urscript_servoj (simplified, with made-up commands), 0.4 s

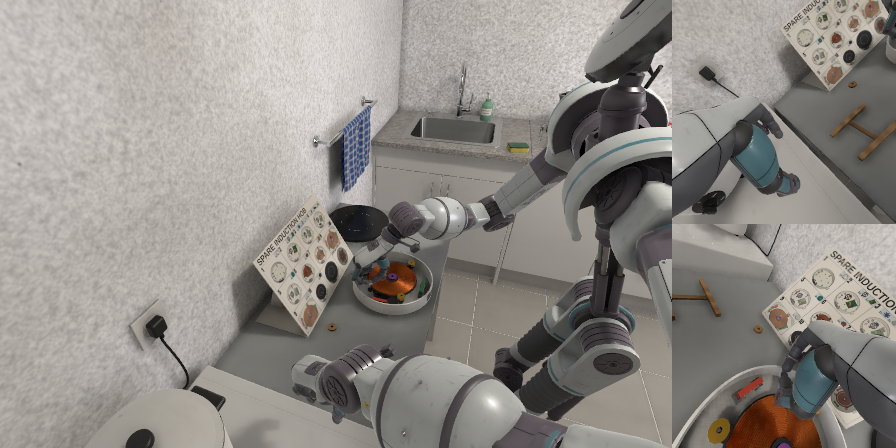R joints 32 25 -45 116 19 -76 23, 558 22 863, 1 0 -100, 86 51 1, 2, tips 24 41 133, 27 71 135, 9 56 78. L joints 28 93 -44 115 72 -27 14, 522 501 954, 1 0 -100, -95 31 -1, 50, tips 21 -10 153, 21 -106 155, 8 -54 93. Torso joints 550. Base. Camera 301 879 1702, 33 -76 -56, -93 -37 -4
right: servoj([0.5630, 0.4282, -0.7860, 2.0237, 0.3390, -1.3317, 0.3944])
right: rq_move(251)
right: set_thumb([0.024, 0.041, 0.133])
right: set_index([0.027, 0.071, 0.135])
right: set_middle([0.009, 0.056, 0.078])
left: servoj([0.4920, 1.6303, -0.7712, 2.0018, 1.2488, -0.4753, 0.2478])
left: rq_move(149)
left: set_thumb([0.021, -0.010, 0.153])
left: set_index([0.021, -0.106, 0.155])
left: set_middle([0.008, -0.054, 0.093])
set_torso([0.550])
set_base([0.000, 0.000, 0.0000])

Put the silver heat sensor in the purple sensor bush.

right: servoj([0.4580, 0.5777, -0.7125, 2.1654, 0.3795, -1.3234, 0.4160])
right: rq_move(255)
right: set_thumb([0.025, 0.047, 0.131])
right: set_index([0.028, 0.065, 0.133])
right: set_middle([0.009, 0.056, 0.079])
left: servoj([0.4924, 1.6287, -0.7703, 2.0004, 1.2488, -0.4785, 0.2467])
left: set_middle([0.008, -0.054, 0.092])
set_base([0.000, 0.000, -0.0003])
